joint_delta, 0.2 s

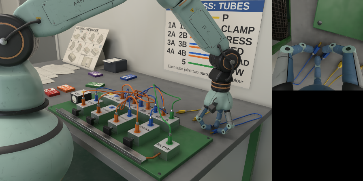R joints 43 55 79 7 42 -110, 413 -413 -2, 0 0 -100, 47 88 0, 27, tips 0 -21 132, 18 11 132, -19 11 132. Torso joints 292. Base. Camera -350 -575 406, 79 51 -34, 54 -84 0

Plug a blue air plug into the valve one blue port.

R499511498501491500501t500500500i499499500m500499500 B500500500
